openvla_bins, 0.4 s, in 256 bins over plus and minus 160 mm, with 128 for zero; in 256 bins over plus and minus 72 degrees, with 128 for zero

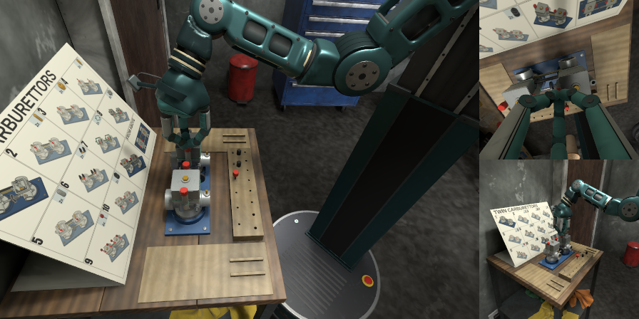R -111 -38 548, -8 69 72, 66 -51 56, 0, tips 0 -7 153, 7 4 152, -6 3 151. Base. Camera 520, 8 -69 -72

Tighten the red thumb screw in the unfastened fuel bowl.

129 119 118 126 144 145 3 128 131 126 124 126 125 132 126 125 128 128 128
